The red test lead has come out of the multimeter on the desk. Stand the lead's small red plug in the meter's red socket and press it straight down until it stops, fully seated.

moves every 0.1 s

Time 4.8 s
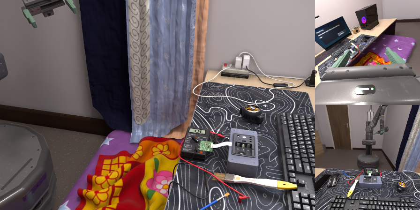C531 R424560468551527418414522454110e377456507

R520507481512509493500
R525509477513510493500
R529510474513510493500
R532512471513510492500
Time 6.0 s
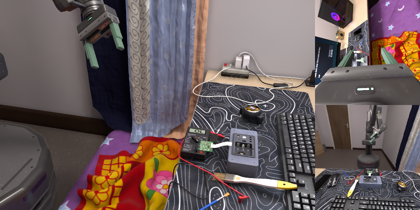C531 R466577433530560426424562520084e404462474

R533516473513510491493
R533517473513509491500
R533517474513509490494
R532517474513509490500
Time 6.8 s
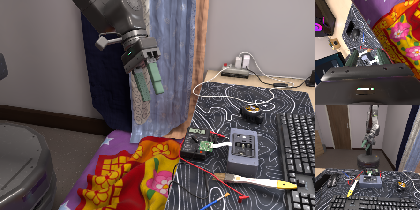C531 R495594410531577445455563563057e419477455

R533518475513510490494
R533518474513510490500
R533519475512509490493
R533519475512509490500
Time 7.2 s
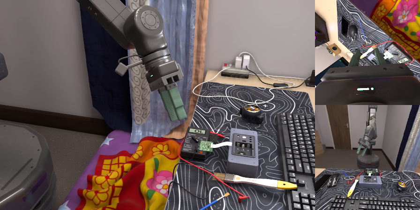C531 R510602398535582455474554580044e427489447

R533519475512509490494
R533519475512509489500
R533520475512509489493
R532520476512510489500
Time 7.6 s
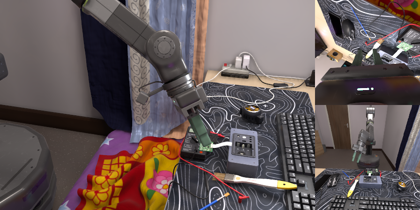C531 R525611387543584465494541591031e433505440

R530520477512510490493
R528518479511509490500
R525517481511509489500
R522515484512509489500
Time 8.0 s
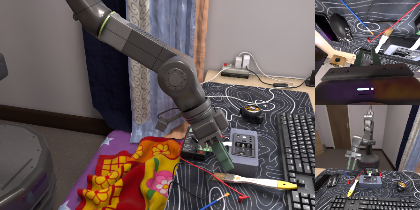C531 R537620378551582473513523596024e437523433

R519514487512509489500
R516511489511509489500
R513509491510508490500
R510507494508507492500
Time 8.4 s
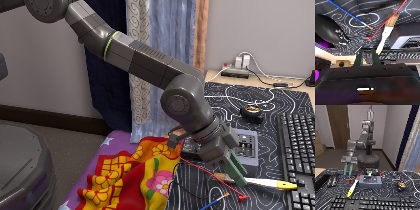C531 R544625374560577479527504596024e438536428

R506505495506505494500
R503502497504503496500
hold
hold
R499499501500500500500
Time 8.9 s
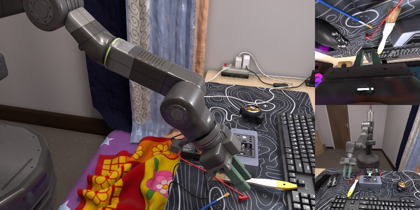C531 R545626373563576481531498595024e438540427

hold
hold
R499498501
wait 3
R500505501
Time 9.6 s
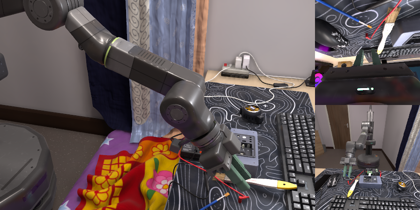C531 R545626373563576481531498595024e438540427

R500512501
R499517502
R499518501500500499500
R500516501
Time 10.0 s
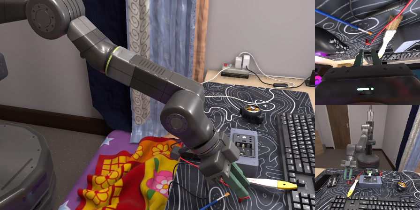C531 R546633373563575481531498595024e438546427

R499514500
R500508501
R499505501
R500501500
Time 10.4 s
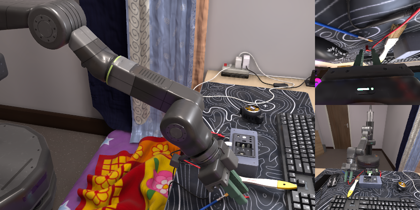C531 R546638373563575481531498595024e438551427

R499500500
hold
R499499501500500500476
hold
hold
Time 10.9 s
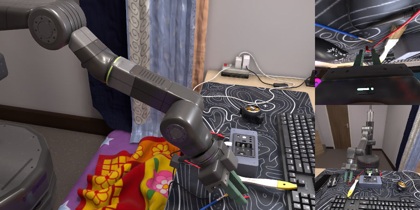C531 R546638373563575481531498595024e438552427

hold
hold
hold
hold
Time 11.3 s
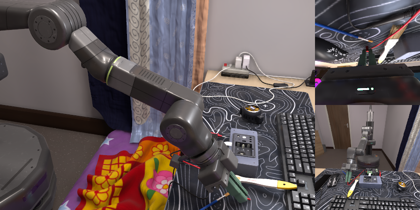C531 R546638373563575481531498595007e438552427

R499495500
R499491500
R500486500
R500484500
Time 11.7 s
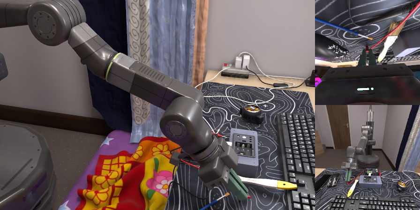C531 R546635373563575481531498595007e438548427

R499486500
R499489500
R499493501
hold
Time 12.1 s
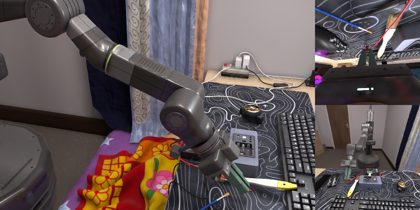C531 R545631373563575481531498595007e438544427

hold
hold
hold
R496492505
R491485511500498500500
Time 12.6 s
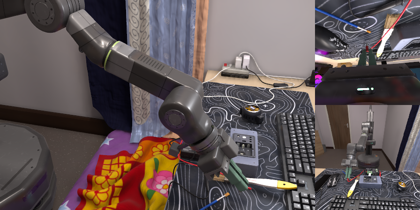C531 R545629375563575481531498595007e438541428

R486480520500495499500
R482482528500492498500
R480484536499490498500
R480488540499488498500
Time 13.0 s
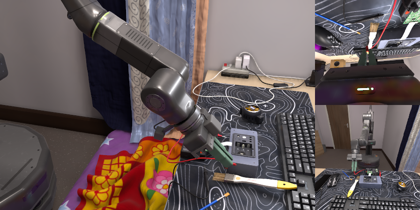C531 R538622385567573487521498598007e436521431

R480492542500487498500
R481497541500487498500
R483501537500489498500
R486504532500492498500
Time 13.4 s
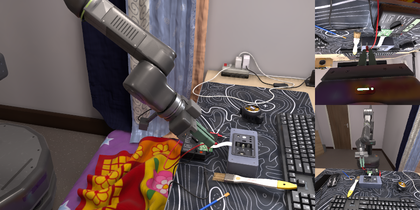C531 R529621404571570499502499600007e433509433

R490507525500495499500
R493509519
R496508513
R497507508
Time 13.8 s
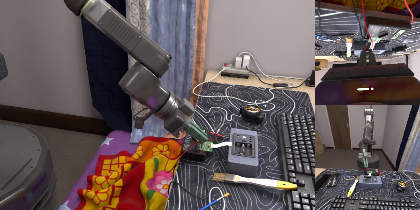C531 R527624412571570502499499600007e433508435

hold
hold
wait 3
R500500499
hold
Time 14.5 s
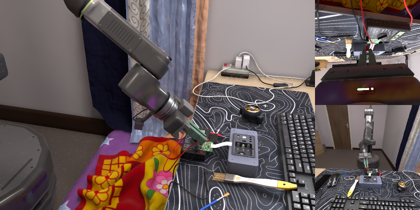C531 R527625412571570502499499600007e433509435

hold
hold
R499501501500499499500
R500503501500499498500
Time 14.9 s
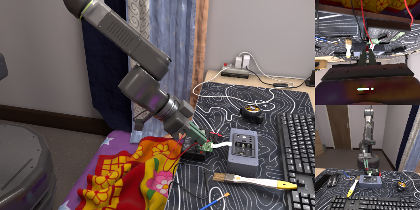C531 R527626412572570502498499600007e433509435

R500506500
R499508500
R499507501
R500506500
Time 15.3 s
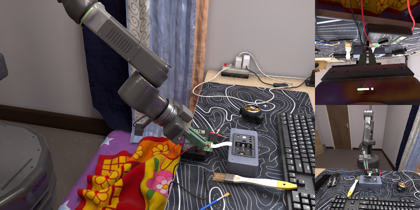C531 R527629412572569502498499600007e434512434

R500506500
R499506500
R499505500
R499506500
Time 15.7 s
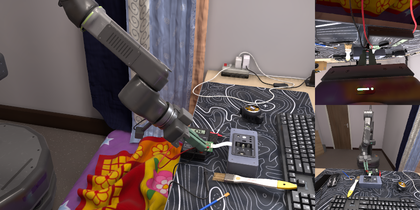C531 R527631412573569502498499600007e435514433

R499511500
R498515500
R499518500
R499521501
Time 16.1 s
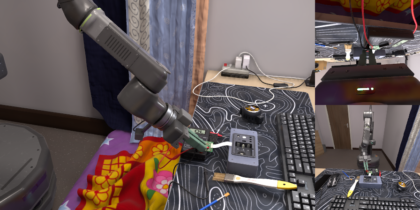C531 R527632412574567502498499600007e435515433

R498522501
hold
hold
R498516501
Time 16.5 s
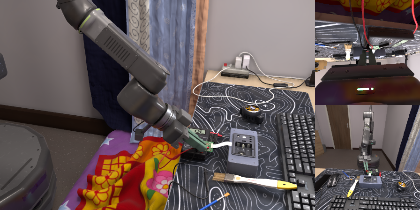C531 R527632412574567502498499600007e435515432

R498511501
R498505501
R498501501
R498498501
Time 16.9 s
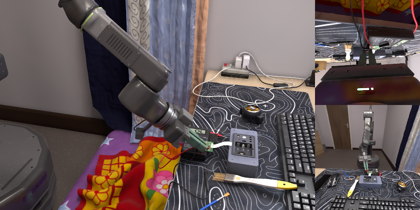C531 R527631412573568502498499600007e435514433

R498497500
R498496500
hold
hold
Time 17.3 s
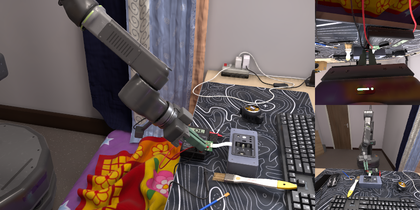C531 R527631412572569502498499600007e434513434

hold
hold
R499500501
R499502501501500499510
